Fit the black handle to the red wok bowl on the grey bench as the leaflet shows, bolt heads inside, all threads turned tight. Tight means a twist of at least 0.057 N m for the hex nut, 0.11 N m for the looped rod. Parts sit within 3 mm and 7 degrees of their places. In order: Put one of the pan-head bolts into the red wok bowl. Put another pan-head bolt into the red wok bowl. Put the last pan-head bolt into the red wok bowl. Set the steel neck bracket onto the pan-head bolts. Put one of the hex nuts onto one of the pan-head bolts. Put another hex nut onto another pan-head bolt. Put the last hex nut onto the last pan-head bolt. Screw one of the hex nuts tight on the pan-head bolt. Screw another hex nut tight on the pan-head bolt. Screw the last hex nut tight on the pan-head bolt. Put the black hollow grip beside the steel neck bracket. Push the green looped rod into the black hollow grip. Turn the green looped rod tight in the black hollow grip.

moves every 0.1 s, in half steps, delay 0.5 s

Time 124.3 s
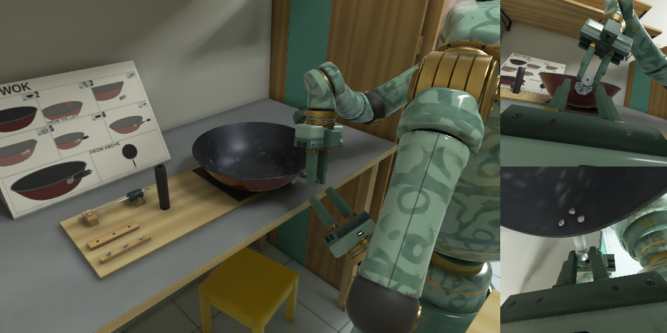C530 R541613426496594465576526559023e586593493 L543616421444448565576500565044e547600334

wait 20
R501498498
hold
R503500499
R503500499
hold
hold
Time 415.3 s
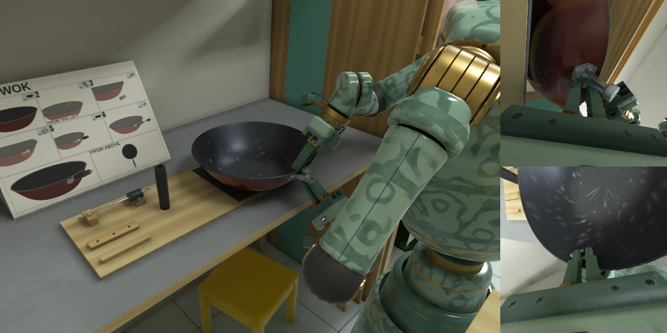C530 R532612441447584485544542579009e592593508 L535613440446445564524418449012e535604352

L499502502476474528500
L499500502490490511510
L500500500497500501505
hold
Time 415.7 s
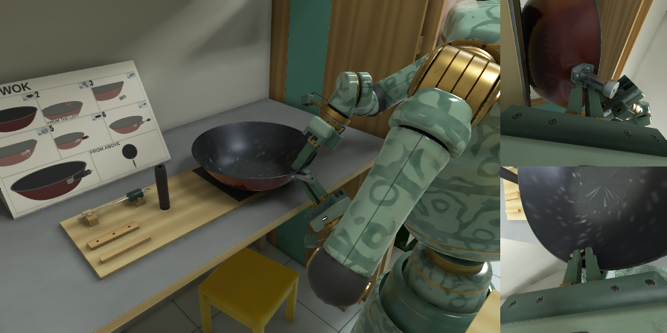C530 R532612441447584485544542580009e592593508 L535614440446444564545418466007e536604351

hold
R500500500
hold
hold
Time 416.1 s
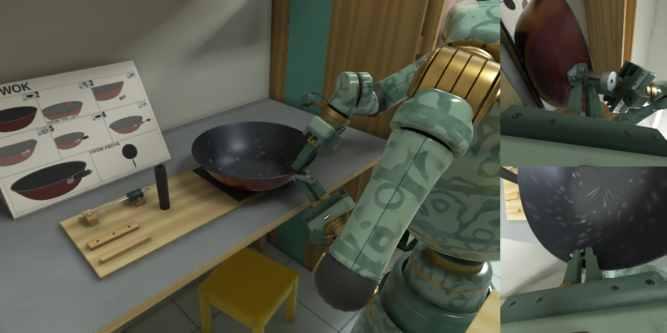C530 R532612441447584485544542580009e592593508 L535614440446444563563424487016e539605350

L500498500517516480500
L503496499535532460500
L503494499541540452500
L503494499539540455500
L501498498526526473500
L500498500506506492488
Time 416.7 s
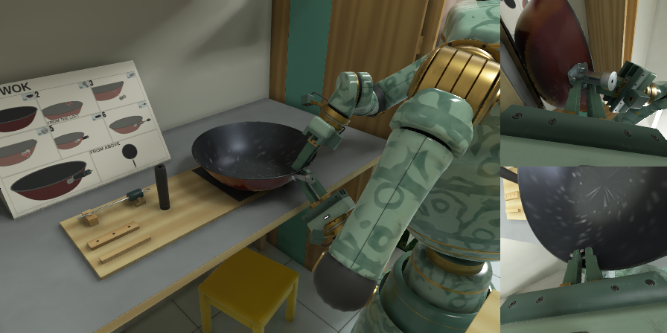C530 R532612440447584485544542580009e592593508 L535614440446445564563423486012e539605350

L499500502484482518500
L499500502466466539500e513506493
L499502502459458548500
L499502502462460546500
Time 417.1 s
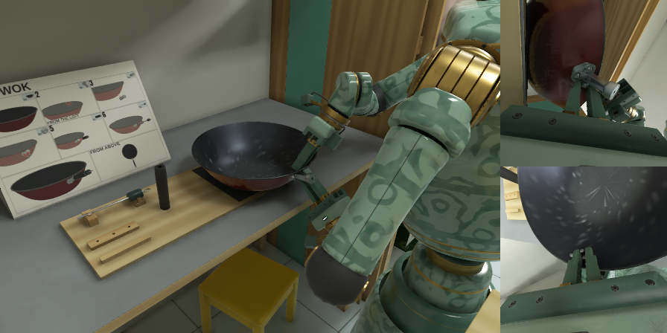C530 R532612440447584485544542580009e592593508 L535613440446445563528417452012e535604352

L499500502476474528500
L502500501495494506510
L502498501516516482504
L500498500531534462500
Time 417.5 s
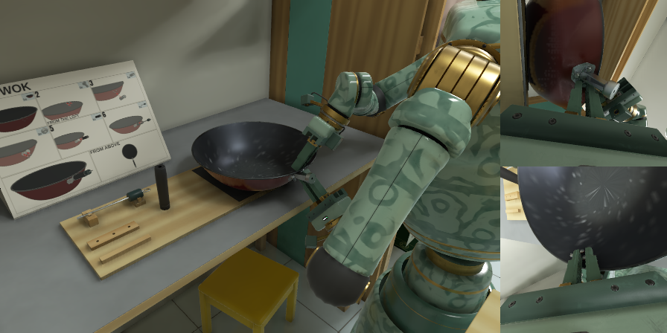C530 R532612441447584485544542580009e592593508 L535614440445445563540417462008e537604351

L501496498540542453500e472490515
L502496496540540453500
L501496498525526470500
L500498500505506494488
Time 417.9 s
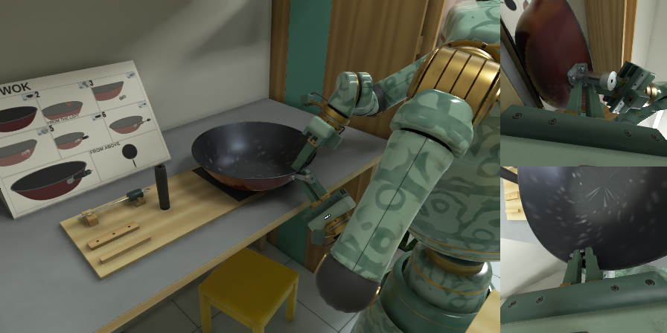C530 R532612441447584485544542580009e592593508 L535614440446444563562423486017e539606350

L500500500485484519500
L499502502468466540500
L499502502459458548500
L499502502461460545500
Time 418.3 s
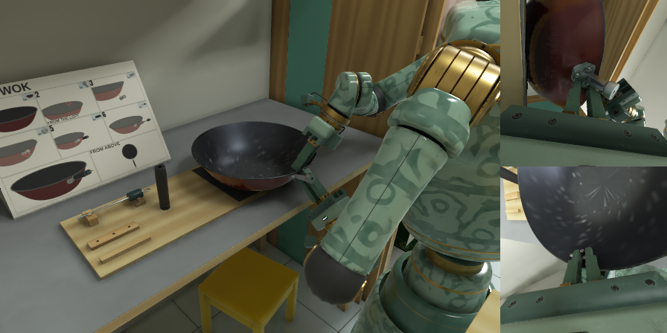C530 R532612441447584485544542580009e592593508 L535613440445445563528417452012e535604352

L500500500474474527500
L502500501495494506510
L503498499516516482505
L503496499534534461500e477492513
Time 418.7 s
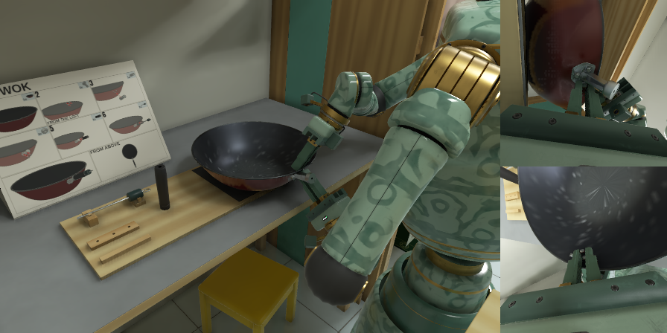C530 R532612441447584485544542580009e592593508 L535614440446444563541417462007e536605351

L501496498540542453500
L501496498539540455500
L501496498524524472500
L501498498506506492488
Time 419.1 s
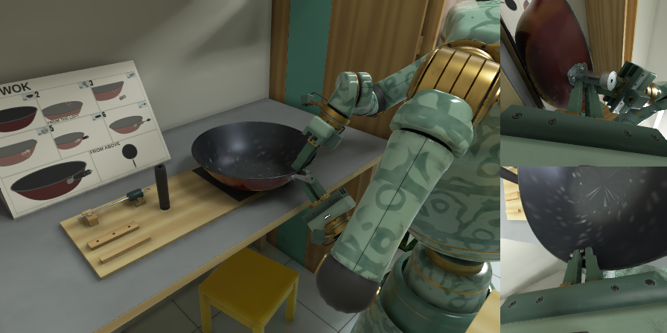C530 R532612441447584485544542580009e592593508 L535614440445445563562423486014e540606349

L500500500485484519500
L499502502468466540500
L499502502459458548500
L499502502461460545500e516506490
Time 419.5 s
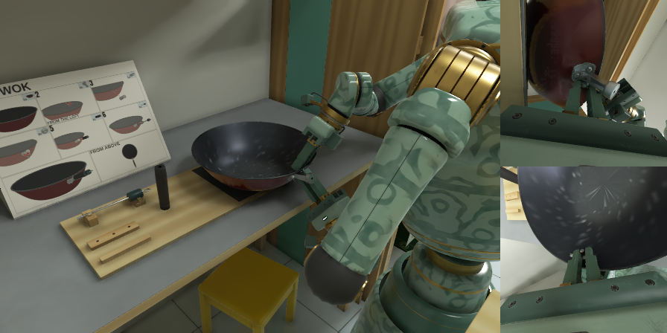C530 R532612441447584485544542580009e592593508 L535613440445445563528417452012e535604352

L500500500474474527500
L500500500495494506510
L501498498516516482504
L501496498534534461500
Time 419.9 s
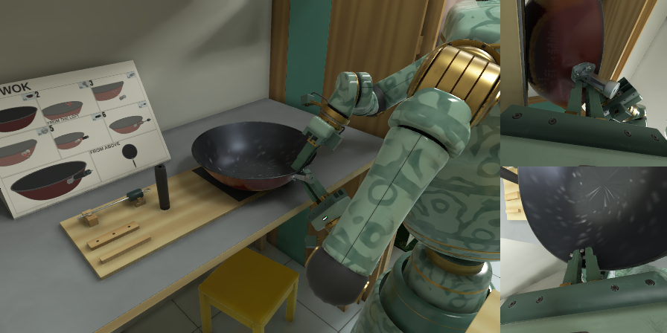C530 R532612440447584485544542580009e592593508 L535613440446444563541417462008e537605351

L501496498540542453500
L501496498539540455500
L501496498526524473500
L501498498505506494488
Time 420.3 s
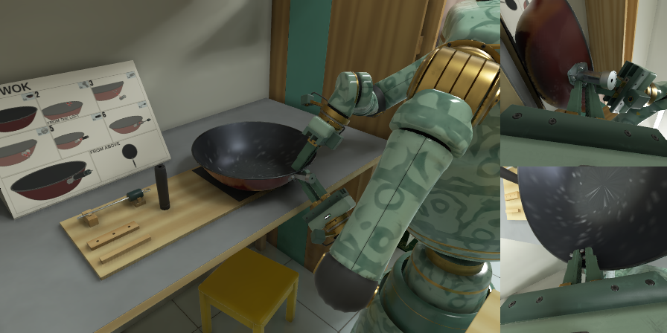C530 R532612441447584485544542579009e592593508 L535614440445445563562423486017e539606350

L500500500484484518500e503502499
L501502503466466539500
L501502503460458547500
L499502502461460545500
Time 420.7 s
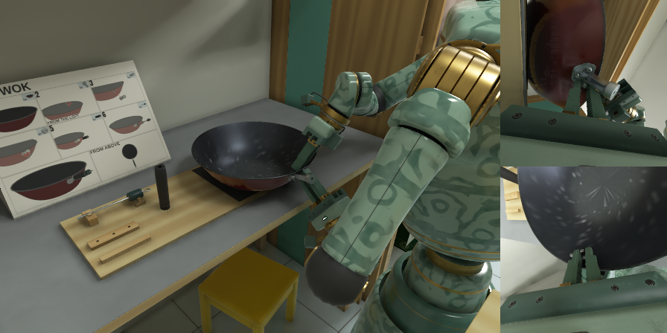C530 R532612440447584485544542580009e592593508 L535613440445445563528417452012e535604352

L500500500476476528500
L500500500494494508510
L503498499516516482505
L501498498534534461500
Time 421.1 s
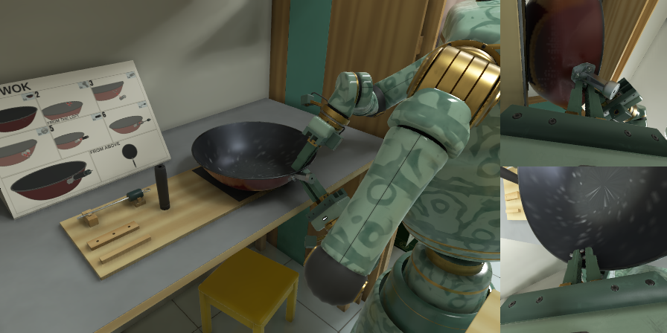C530 R532612440447584485544542580009e592593508 L535614440445445563540417462007e536605351

L501496498540542453500e474490516
L501496498539540455500
L501496498524524472500
L500498500506506492488
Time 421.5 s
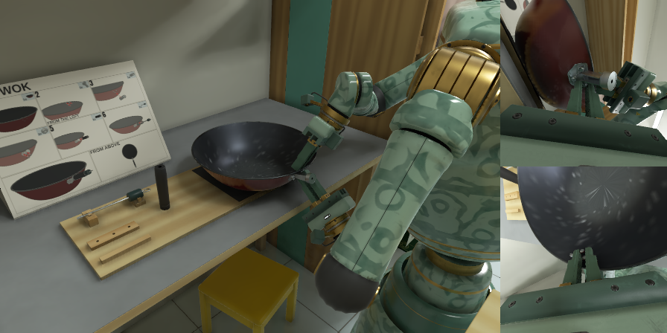C530 R532612441447584485544542580009e592593508 L535614440445445563562423487008e539606349

L500500500485484519500
L499502502468466540500
L499502502460458547500
L499502502461458545500
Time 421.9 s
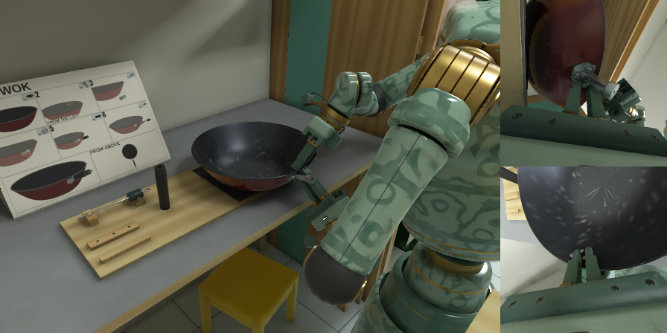C530 R532612440447584485544542580009e592593508 L535613440446445563528417452012e535604352

L499500502474474527500
L502500501492494507510
L502498501516518482504e485496508
L503496499534534461500
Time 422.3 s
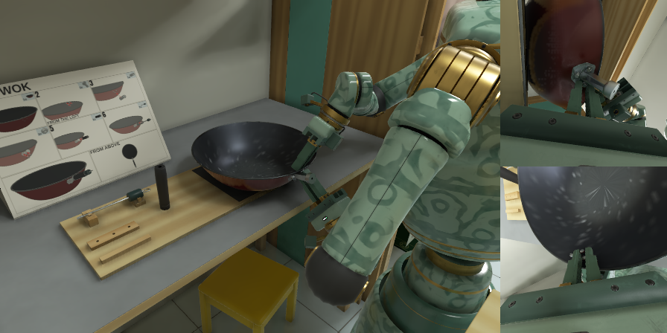C530 R532612440447584485544542580009e592593508 L535614440446444563540417461008e537605351

L501496498540542453500
L502496496539540455500
L501496498526524473500
L500498500505506494488
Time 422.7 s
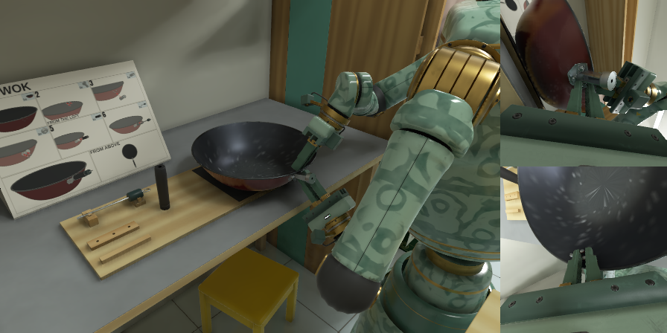C530 R532612440447584485544542580009e592593508 L535614440445445563562423487012e540606349

L500500500484484518500
L499502502466466539500e513504493
L499502502459458548500
L499502502462460546500
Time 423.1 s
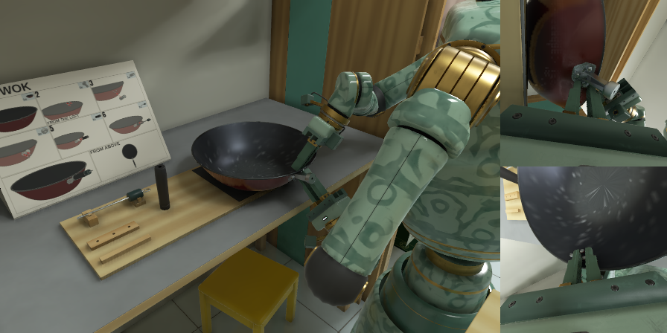C530 R532612440447584485544542580009e592593508 L535613440445445563528417452012e535604352

L500500500476474528500
L500500500491490509510
L500500500499498502505
L500500500
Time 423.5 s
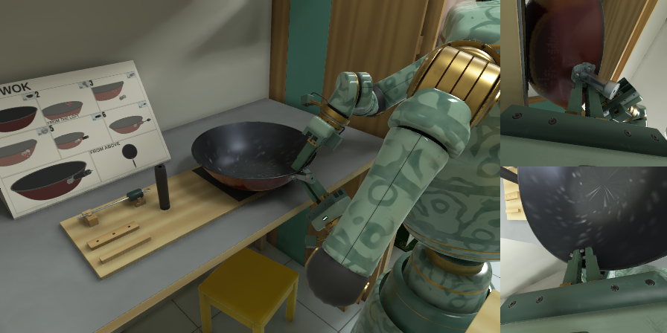C530 R532612440447584485544542580009e592593508 L535613440445445563540417462007e536605351

hold
hold
hold
hold
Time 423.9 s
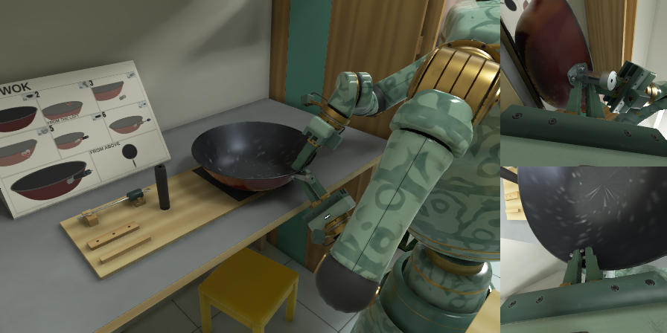C530 R532612440447584485544542580009e592593508 L535614440445445563563423487016e539606349

hold
L503498499517518480500
L504498497535536460500
L502496496541544452500
L501496498539542455500e474490516
L500496500526526473500
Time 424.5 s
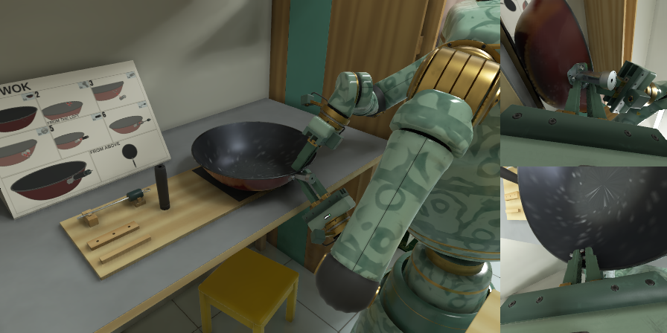C530 R532612440447584485544542580009e592593508 L535614440445444563563424487012e540606350

L500498500505506494488
L500500500484482518500
L500502500466464539500
L499502502459458548500
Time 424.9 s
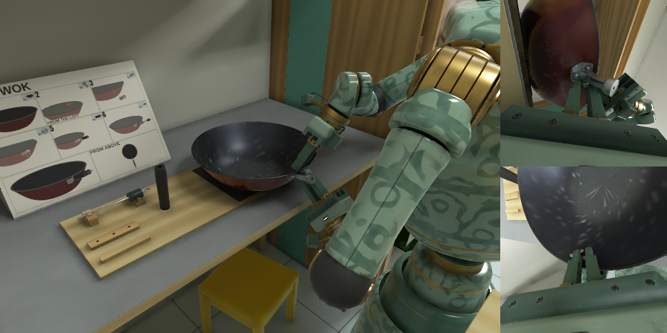C530 R532612440447584485544542580009e592593508 L535614440445445563538417460012e537605351

L499502502461460545500
L502502501476474528500
L502500501494494508510
L503498499516518482504
